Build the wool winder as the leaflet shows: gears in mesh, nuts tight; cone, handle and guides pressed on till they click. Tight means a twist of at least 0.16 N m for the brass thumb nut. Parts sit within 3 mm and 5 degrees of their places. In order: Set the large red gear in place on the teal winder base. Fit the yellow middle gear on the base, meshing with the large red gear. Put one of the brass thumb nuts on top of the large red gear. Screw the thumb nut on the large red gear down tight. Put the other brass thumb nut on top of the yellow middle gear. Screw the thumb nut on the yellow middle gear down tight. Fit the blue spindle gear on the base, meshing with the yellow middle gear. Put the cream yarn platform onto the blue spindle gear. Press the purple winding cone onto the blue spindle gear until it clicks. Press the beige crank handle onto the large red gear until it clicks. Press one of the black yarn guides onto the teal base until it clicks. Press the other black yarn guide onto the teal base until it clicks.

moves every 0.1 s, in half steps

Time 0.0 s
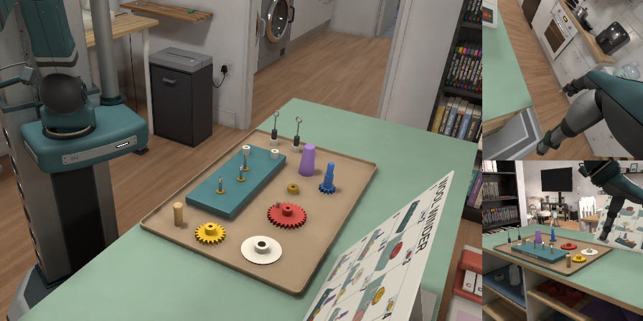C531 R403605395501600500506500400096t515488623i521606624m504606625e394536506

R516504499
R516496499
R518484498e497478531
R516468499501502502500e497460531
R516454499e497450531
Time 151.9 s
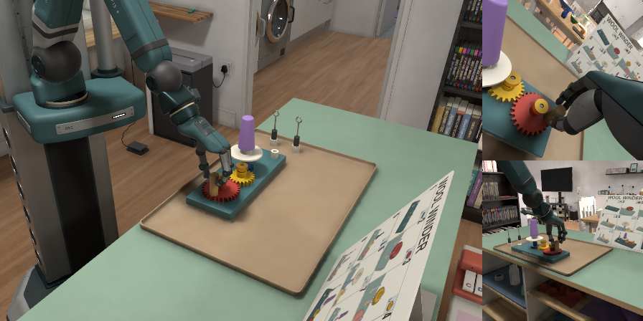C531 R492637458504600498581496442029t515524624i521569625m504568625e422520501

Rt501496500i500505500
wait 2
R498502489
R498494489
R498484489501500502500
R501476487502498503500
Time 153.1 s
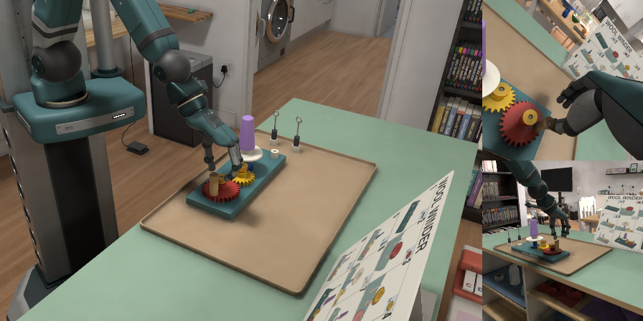C531 R496632455501600499582499442033t515523624i521571625m504571625e421519501

R504508485
R500512490
R497516492
R498516489
R498520489
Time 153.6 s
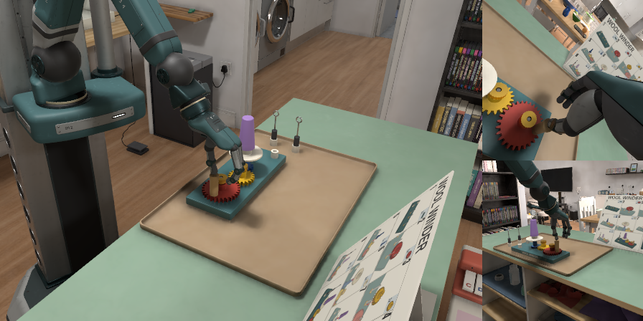C531 R497633454501600499582499442033t515523624i521571625m504571625e423520499

R496524491
R496526491t499499501
R496528491
hold
hold
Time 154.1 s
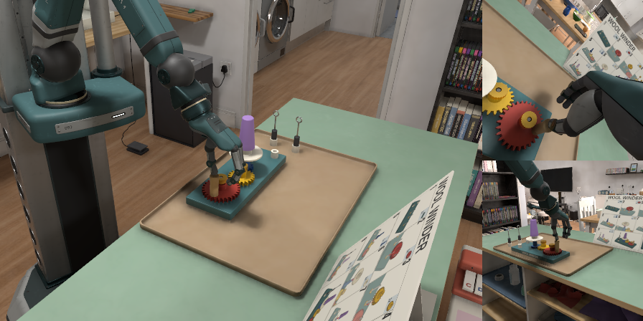C531 R497633454500600500582500442033t514523624i521571625m504571625e424521499

R496516491t501499501
R494506492
R489498495
R483494500
R477496506499498498500
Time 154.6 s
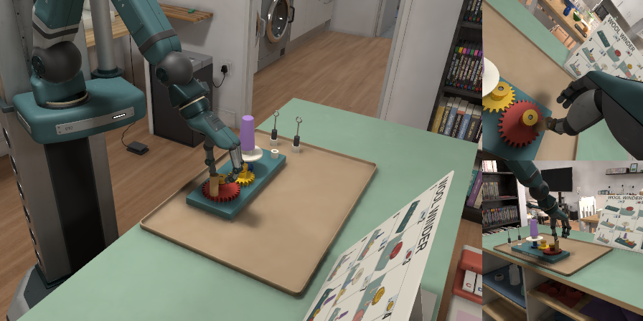C531 R496632455500600500582500442034t515522625i521571625m504571625e422520501

R475506510
R478522508t500501500
R487530499
R493530493
R496526491
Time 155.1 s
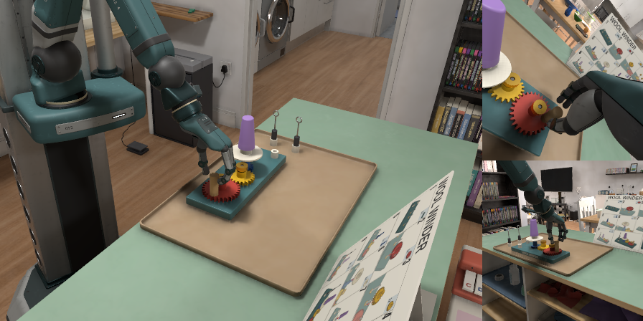C531 R492636458500600499582499443033t515523625i521571625m504571625e422520501

hold
hold
hold
Rt500506500i500495500m500495500
hold
Rt500506500i500495500m500495500
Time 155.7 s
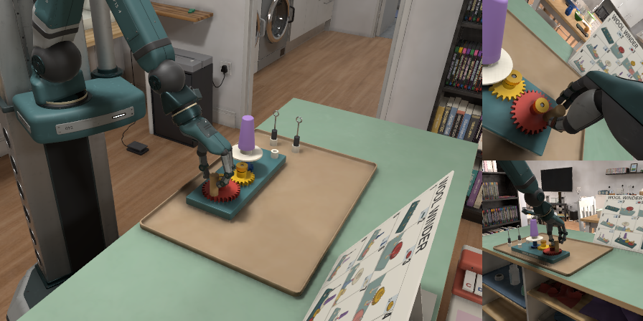C531 R492638458500600499582499443026t515527625i521568625m504568625e423520500

Rt500506500i500495500m500495500
Rt500505500i500495500m500495500
Rt500506500i500494500m500495500
Rt500501499i500494500m500495500
Rt500500499i500499500m500495500
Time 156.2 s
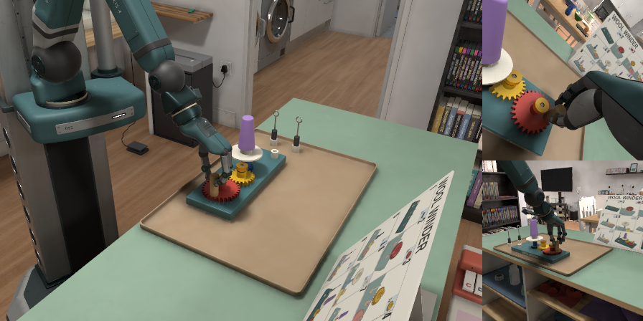C531 R492638458500600499582499443015t515532625i521562626m504561626e423520500

Rt500507498i500496498m500499499
Rt501516496i499493497m500499498
Rt502521494i499489496m500497498
Rt502518494m501495498
Ri499488496
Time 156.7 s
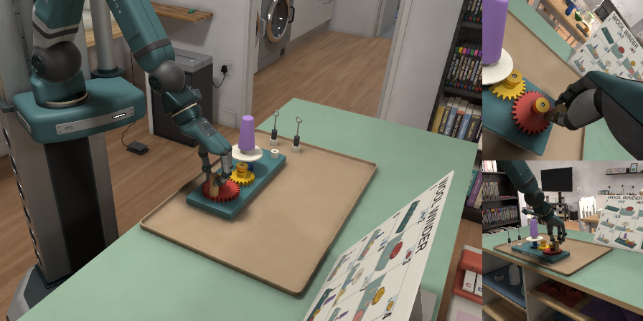C531 R492638458500600499582499443011t515534624i521561625m504560625e423520500

R498498489t502517494
R496494491
Rt502519494i499487496m500494498
R498496489i499486495m500494497
R498496489
Rt502519493
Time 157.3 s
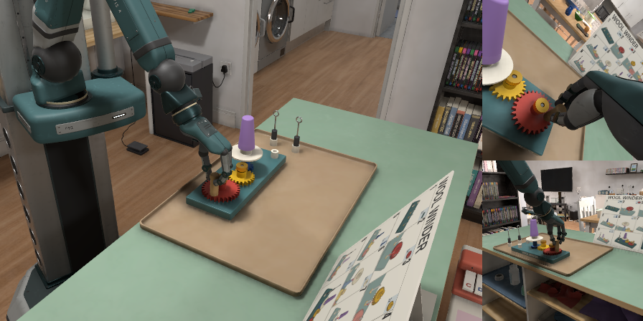C531 R492638458500600499582500443012t515534625i521561626m504560625e422520500

Rt501515495i499490497m500495498
Rt500505499i500497499m500499500
Rt500499500i500501500m500501500
Rt500497500i500503500m500503500
Rt500496500i500505500m500505500
Rt500489499i500511499m500512500
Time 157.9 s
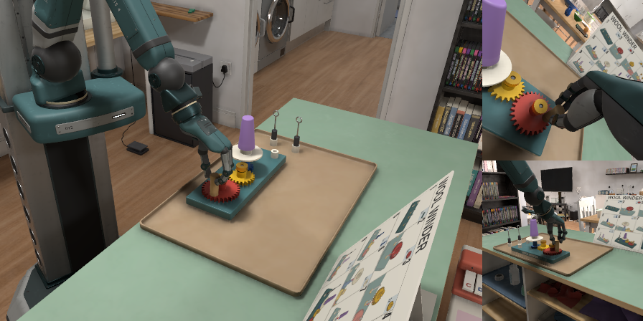C531 R492637458501600499582499443021t515529625i521566626m504565626e422520501

Ri500508499m500508500
Rt500495500i500504500
Ri500499500
Rt500501500
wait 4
R497488492
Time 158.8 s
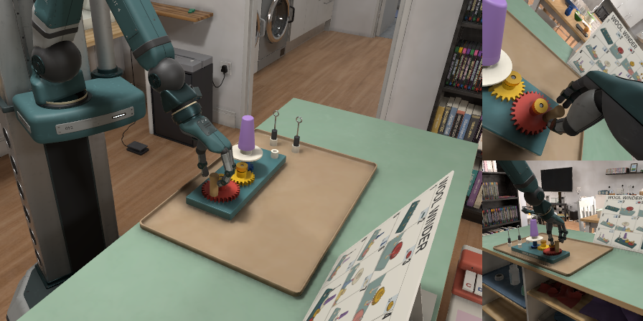C531 R492637458500600499582499443034t515522625i521571625m504571626e422520501

R500468493
R507442503500496500500
R517426515500492500500
R533420533500486500500
R544426547502482499500
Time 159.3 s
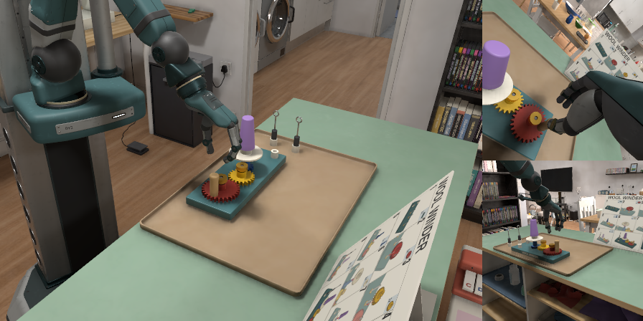C531 R496622463501600499585499447034t515522625i521571625m504571626e414516507

R554436560503480501500
R561450567503478501500
R564462572503476501500
R568474575502476499500
R569482576502476499500
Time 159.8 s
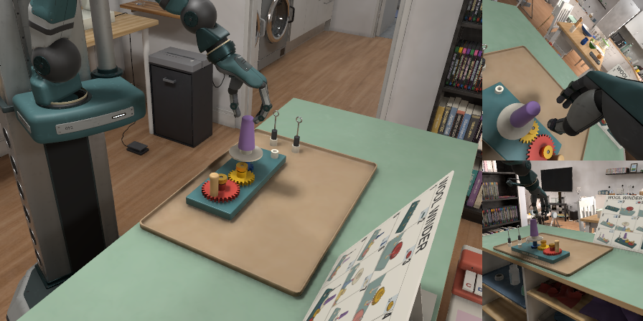C531 R512609482500600499593500464034t515522625i521571625m504571626e414515512

R570490578503476501500
R572500577504478499500
R572508577504478499500
R571518575503478498500
R570526573503480498500
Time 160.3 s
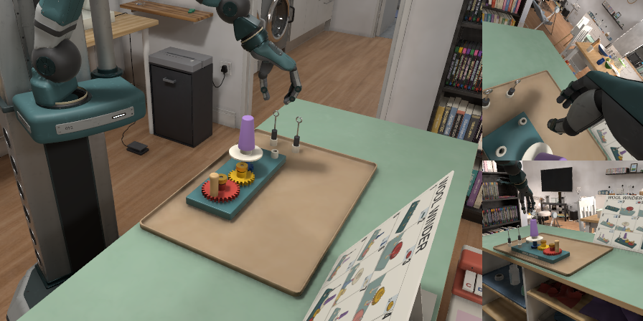C531 R530608505500600500599500483034t515522625i521571625m504571626e426519515

R568538567504482499500
R565548562503482501500
R557558551502484499500
R545562537503488498500
R531554520503492498500
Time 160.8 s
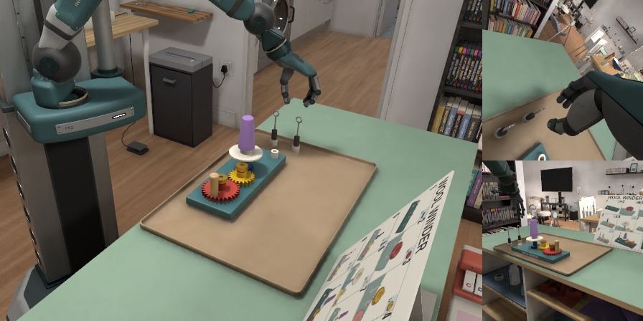C531 R545620524499600500600501496034t515522625i521571625m504571626e441527519

R519542504
R510524490
R506512484
hold
hold
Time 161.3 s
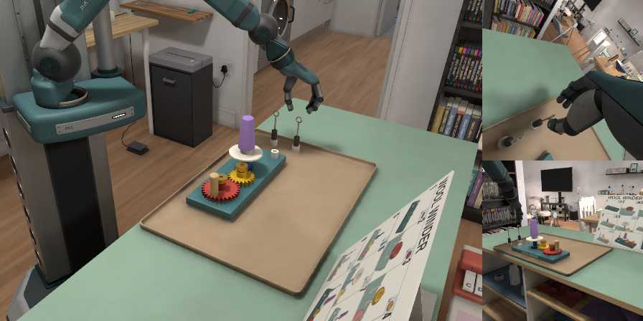C531 R547625527500600500600500498034t515522625i521571625m504571626e445530520

R501514477t500501500m500499500
R501526477t500505499i500497500m500498499
R501544477t500502500i500498500m500498500
R504556478500496500500t500506499i500497500m500498500
R504564478t500499500i499500500m500501500
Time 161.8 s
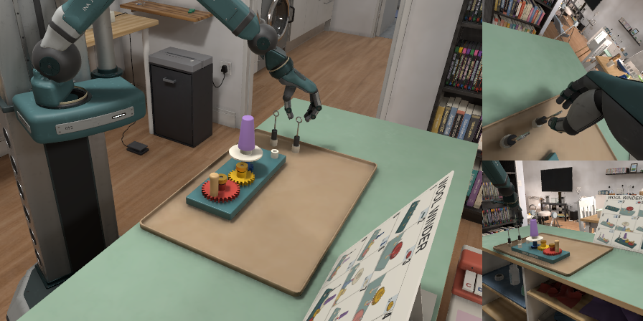C531 R547633527500600500600500498028t515526624i521569625m504569625e448532520

R502568479t500499500m500499500
R501560477i500501500
R502550479m500499500
R502536479
R501526480
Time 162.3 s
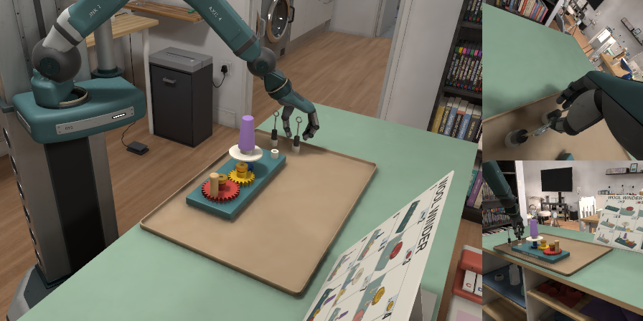C531 R548646527500600500600500499029t515525624i521569625m504569625e455538520

R501514480
hold
hold
Rt500504500i500496500m500495500
hold
Rt500504500i500495500m500495500
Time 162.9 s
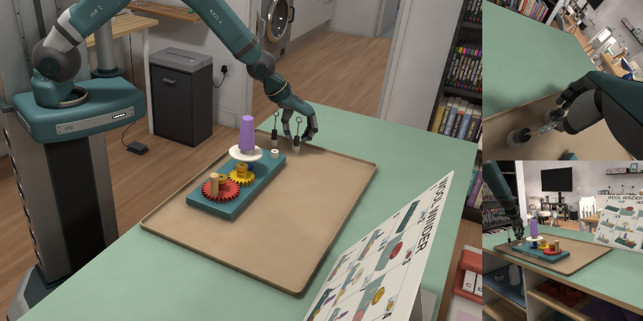C531 R547648527500600500600500499023t515528624i521566625m504565625e455539520

Rt500504500i500495500m500495500
Ri500495500m500495500
Rt500503500i500495500m500495500
Rt500504500i500495500m500495500
Rt500504500i500495500m500495500
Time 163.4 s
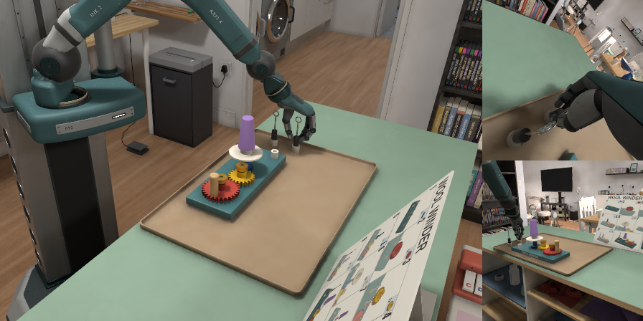C531 R547648527500600500600500499011t515532624i521559625m504558626e455539520

Rt500499500i500495500m500500499
R502504479i500495500
Rt500502499i500498499m500498499
Rt500508498i500498498m500496499
Rt501513497i499496498m500495499
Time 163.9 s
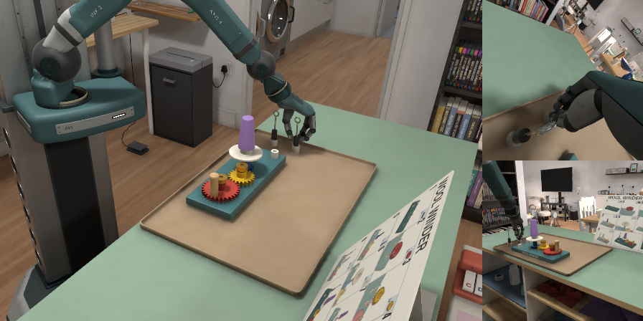C531 R547648527500600500600500499008t515532624i521554625m504557625e455539520

hold
R501500480t500509498m501495498
R501486480i500495498m501494498
R501468477
R493454468503502501500
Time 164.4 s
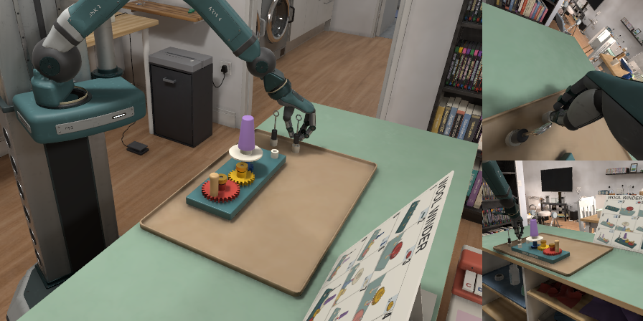C531 R547645527500600499600500499006t516534624i521554625m504558626e454537520

R481452455503504501500
R461452432503508501500
R444458415503512501500i500497499
R438474409503514501500
R445490416503512501500t500511497i499496499m501493497
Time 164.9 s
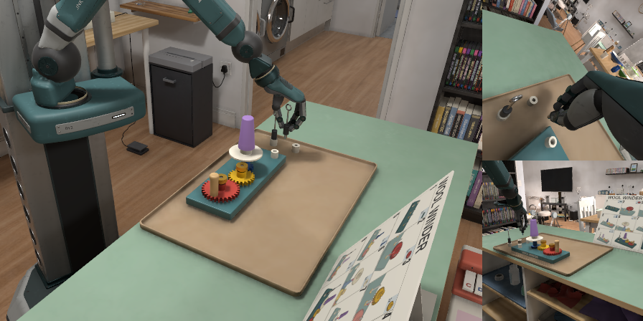C531 R537633515501600500599499490006t516534624i522553625m504558626e442527516

R461506432501508502500t500512496i499495498m501492496
R477514448501506502500
R487514463t500510497i500496499
R495508472t500508497i500498499m500493497
hold
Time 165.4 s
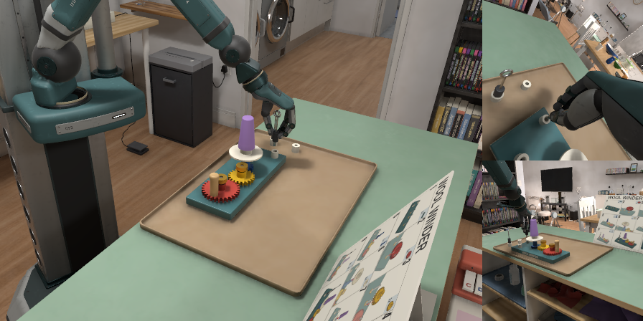C531 R531635508500600500599500484006t516534624i521553625m504557626e439526514

hold
R501504480
R499506481500498500500
R499508481500496500500
R499508481
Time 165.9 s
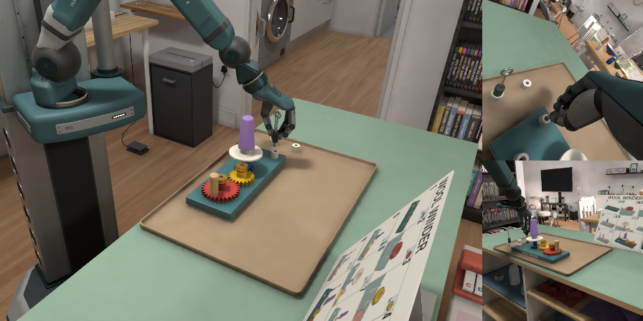C531 R531635508500600500599500485006t516534624i521553624m504557626e439526514

R500508483500496500500
R500508483
R499508481
R499508481502498499500
R499508481
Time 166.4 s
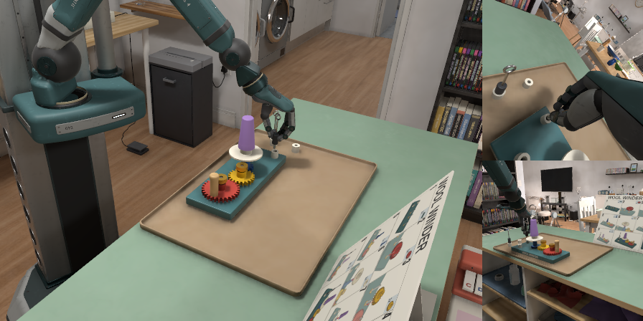C531 R531637508500600499599500487006t516534624i521553624m504557626e440526514

R501508480
R501510480
R501514480
R499514481
R498514480t499508498i499499500m501493496
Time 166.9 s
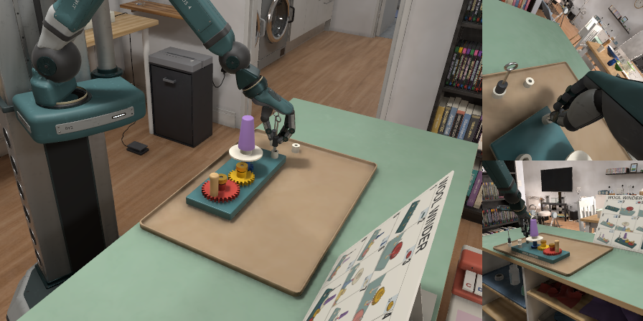C531 R531638508501600499599499487006t516534624i521553624m504557626e441527514

R498514480501498502500t499509498i499498500m501492496
Rt499511497i500497499
Rt499512496i500496498m500492496
hold
R499510481i499497499
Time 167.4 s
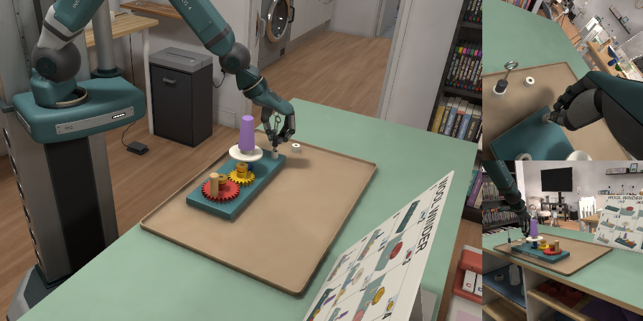C531 R531639508500600498599499487005t516535624i521553624m504557625e441527514

R499500481m501491496
R499490481
R499482481
R499480481
R499488481
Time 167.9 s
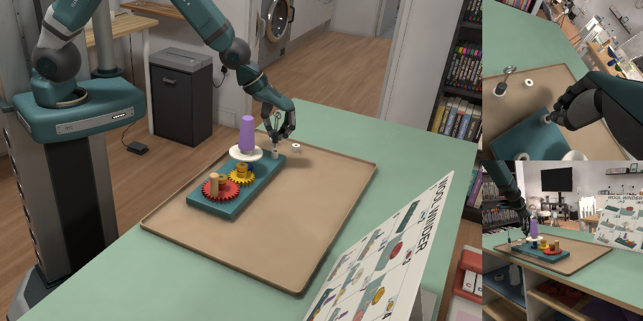C531 R531636508500600499599500487005t516535624i521554625m504557625e439526514

hold
R500502478
hold
Rt498511497
R499504481502498499500
R499508481499496498500
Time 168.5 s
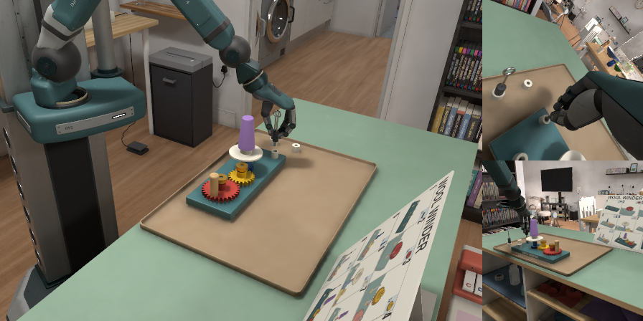C531 R531635508500600498599499488006t516535624i521553625m504557625e439526514

R499508481498494497500
R499508481496492498500
R499508481496492498500
R498508482496492498500
R499508481498492497500
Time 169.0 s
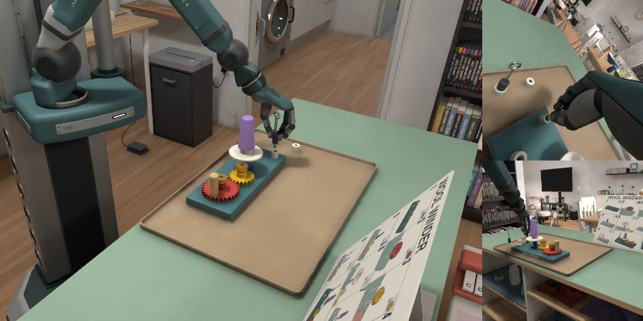C531 R530637508503600494600497494006t516535624i521553625m504557625e439526514

R499508481499494498500
R499510481
R499510481
R501512480502498499500
R501514480
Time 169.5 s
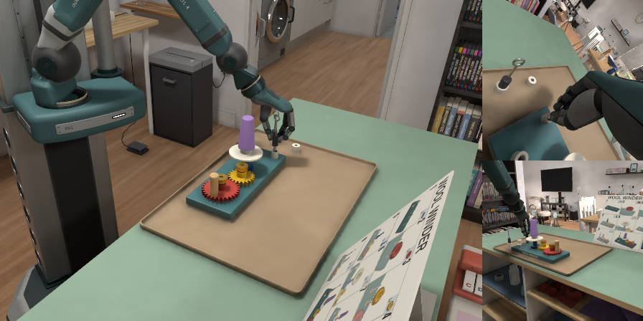C531 R531639509504600493600496495006t516535624i521553625m504557625e440527514

R501514480
R498512480
R498508480
hold
Rt497511496i500497499
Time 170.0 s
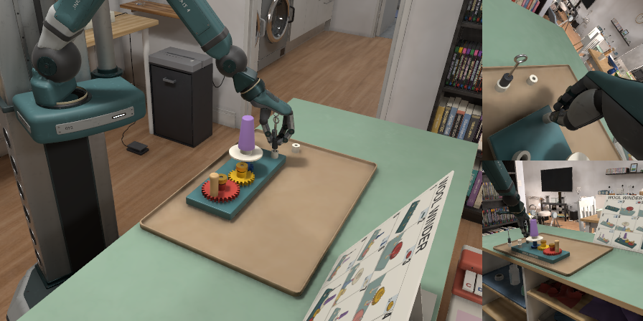C531 R530640508504600493600496495006t516535624i521553625m504557625e441527514

hold
R501504480t498514495i500496498m501490495
R501506480t499517494i500494498m501489495
R499510481t499518494
R499512481m501488494
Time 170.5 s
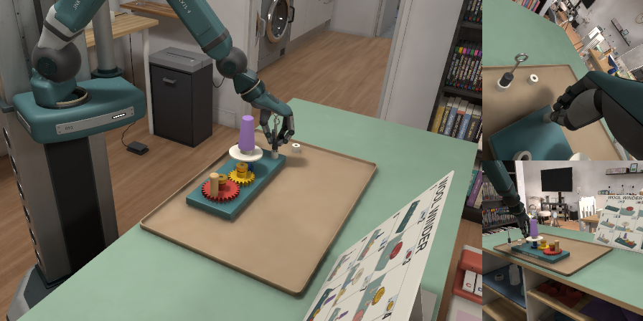C531 R530641508504600493600496495004t515535624i522552624m504558625e442528514

R499512481
R499514481
R499514481
R499516481
R499520481
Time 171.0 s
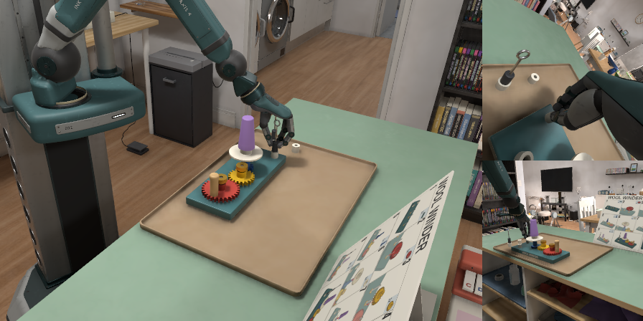C531 R531643508504600492600496495004t515535624i522551624m505557625e443528514

R499522481
R499524481i499497498
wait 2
Ri500498500
hold
R498518482
R498512482
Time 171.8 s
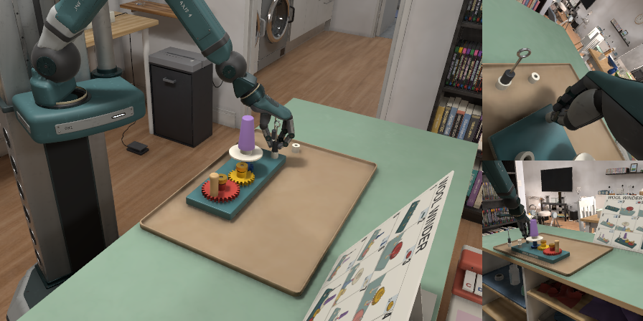C531 R531643508504600492600495495004t515535624i521551624m505558624e444529514

R498504482
R499500481
R499496481
R499496481t500517494m500486494
hold
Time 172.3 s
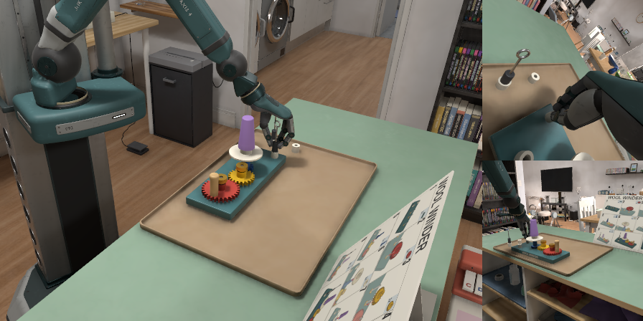C531 R531643508503600493600496495004t515536624i521551624m504558625e443528514

R499496481
hold
R499498481t500512495i499498499m501489494
Rt500504499i500499500m500496498
Rt499498500i500502500m500501500
Rt499496500i501504500m500503499
Rt499494500i500506500m500505499
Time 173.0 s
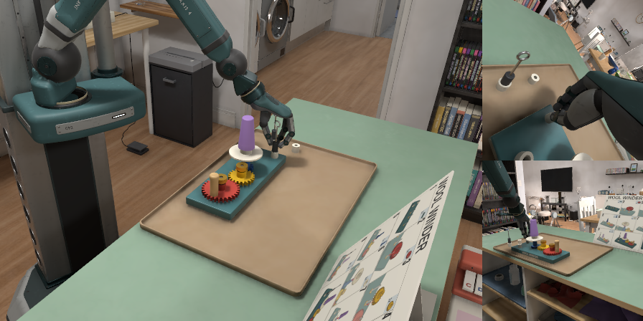C531 R531642509504600493600496495007t516535624i521552624m503561626e443528514

Rt499487500i500515501m501511499
Rt499491500i500514501m501508500
Rt500495500m501504500
hold
hold
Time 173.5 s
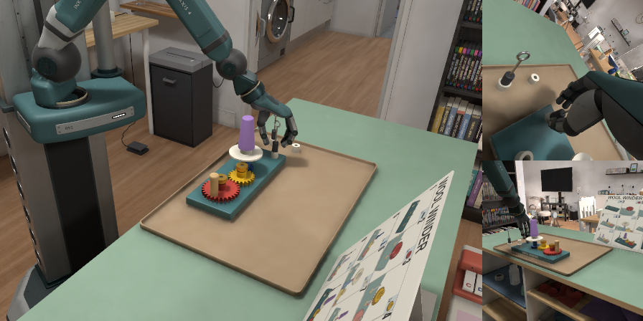C531 R530642509504600493600496495029t515524624i522568625m504569625e442528514

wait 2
R500490483
R500476490
R502458511504496502500
R504450534507494503500
R506446554509494503500
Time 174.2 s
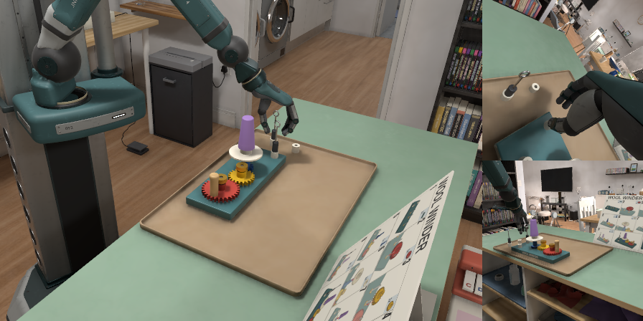C531 R531634515503600494600497497029t515524624i522568625m504569625e438525516

R507452563512494504500
R509462562511492505500
R509476552508492504500
R505490533504492502500
R504500517503492501500
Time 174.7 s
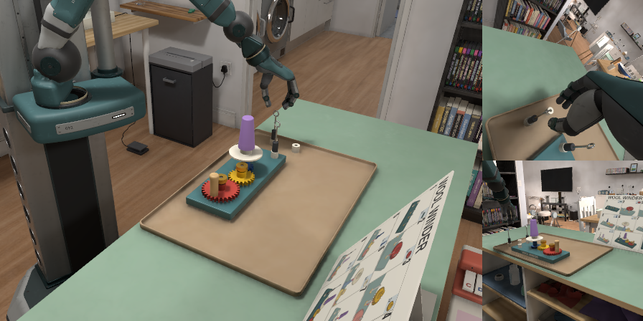C531 R532625533500600500600500502029t515524624i522568625m504569625e434523522

hold
R504504485
hold
hold
R504514478
R504526478
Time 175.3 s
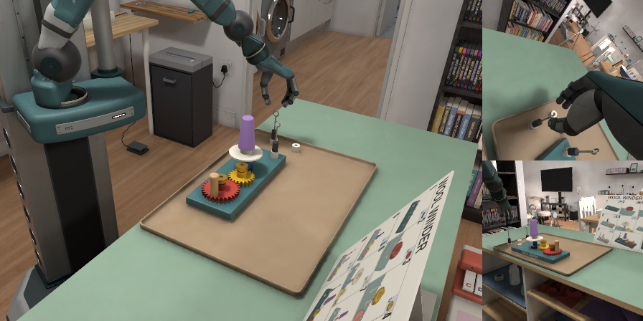C531 R532626536500600500600500504029t515524624i522568625m504569625e435523523

R503542476
R503554476
R503566476
R506568477
R504560478
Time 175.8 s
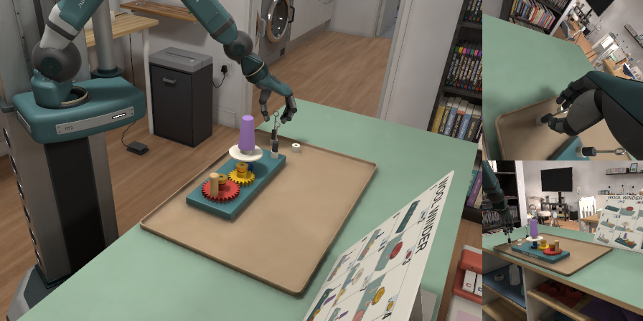C531 R532640536500600500600500504029t515524624i522568625m504569625e443528523

R503550476
R503536476
R503526476
R502514479
hold
